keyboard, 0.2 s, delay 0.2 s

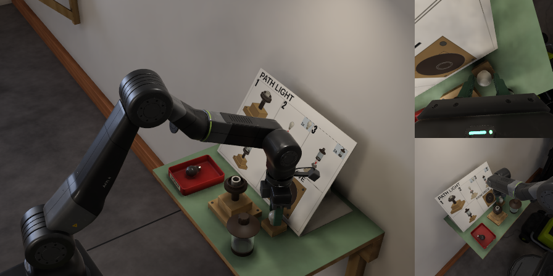R 185 1113 1080, 0 100 0, 9 0 -100, 44. Camera 1167, 0 62 78, 100 0 0

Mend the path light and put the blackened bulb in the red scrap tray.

-
